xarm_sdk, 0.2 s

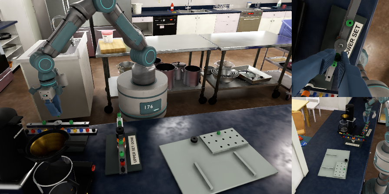R 270 -517 189, 0 1 -100, -96 28 0, 13. Base. Camera 1120 -377 720, -81 29 -52, 34 94 -1
arm.set_servo_cartesian([270.2, -517.2, 189.3, -179.9, 0.6, -106.5])
arm.set_gripper_position(120)
base.move(0.0, 0.0, 0.0)

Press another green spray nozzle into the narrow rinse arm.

arm.set_servo_cartesian([246.7, -576.8, 184.3, -180.0, 0.0, -107.6])
arm.set_gripper_position(0)
base.move(0.2, 0.2, 0.0)
